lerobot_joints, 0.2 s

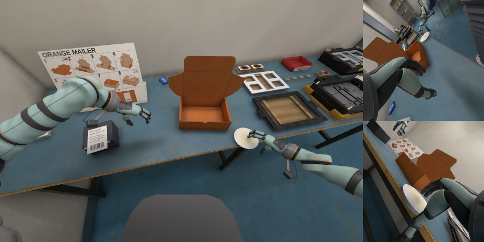R joints -4 80 -27 109 13 23 33, 408 -327 27, 42 37 -83, 62 55 56, 81, tips 13 -27 93, 18 69 105, 3 69 105. L joints 44 64 -31 118 112 -78 -5, 439 169 137, 2 -3 -100, -22 98 -3, 50, tips 12 -8 105, 18 -70 105, 4 -70 105. Torso joints 205. Base. Head 0 46. Camera 160 -1 554, 56 0 -83, 0 -100 0
{"right_j1.pos": -3.9, "right_j2.pos": 80.5, "right_j3.pos": -27.0, "right_j4.pos": 108.9, "right_j5.pos": 13.1, "right_j6.pos": 23.2, "right_j7.pos": 32.7, "right_grip.pos": 100, "right_thumb_x.pos": 12.7, "right_thumb_y.pos": -27.1, "right_thumb_z.pos": 92.5, "right_index_x.pos": 17.8, "right_index_y.pos": 68.7, "right_index_z.pos": 105.2, "right_middle_x.pos": 3.4, "right_middle_y.pos": 69.2, "right_middle_z.pos": 105.0, "left_j1.pos": 44.5, "left_j2.pos": 63.9, "left_j3.pos": -31.3, "left_j4.pos": 118.0, "left_j5.pos": 111.9, "left_j6.pos": -78.0, "left_j7.pos": -4.6, "left_grip.pos": 61, "left_thumb_x.pos": 12.4, "left_thumb_y.pos": -8.1, "left_thumb_z.pos": 104.8, "left_index_x.pos": 17.6, "left_index_y.pos": -70.2, "left_index_z.pos": 105.1, "left_middle_x.pos": 3.8, "left_middle_y.pos": -70.3, "left_middle_z.pos": 105.1, "t1.pos": 205.0, "forward.pos": 0.0, "left.pos": 0.0, "turn_left.pos": 0.0, "pan.pos": 0.1, "tilt.pos": 45.8}

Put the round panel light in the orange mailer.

{"right_j1.pos": -5.6, "right_j2.pos": 78.4, "right_j3.pos": -25.7, "right_j4.pos": 107.3, "right_j5.pos": 12.0, "right_j6.pos": 26.7, "right_j7.pos": 30.2, "right_grip.pos": 92, "right_thumb_x.pos": 12.6, "right_thumb_y.pos": -19.7, "right_thumb_z.pos": 98.6, "right_index_x.pos": 17.8, "right_index_y.pos": 67.6, "right_index_z.pos": 105.1, "right_middle_x.pos": 3.5, "right_middle_y.pos": 66.5, "right_middle_z.pos": 105.0, "left_j1.pos": 44.5, "left_j2.pos": 63.9, "left_j3.pos": -31.4, "left_j4.pos": 118.0, "left_j5.pos": 111.9, "left_j6.pos": -78.0, "left_j7.pos": -4.6, "left_grip.pos": 62, "left_thumb_x.pos": 12.4, "left_thumb_y.pos": -7.9, "left_thumb_z.pos": 104.8, "left_index_x.pos": 17.5, "left_index_y.pos": -70.4, "left_index_z.pos": 105.1, "left_middle_x.pos": 3.8, "left_middle_y.pos": -70.4, "left_middle_z.pos": 105.1, "t1.pos": 205.0, "forward.pos": -0.1, "left.pos": 0.2, "turn_left.pos": 0.0, "pan.pos": 0.1, "tilt.pos": 45.7}
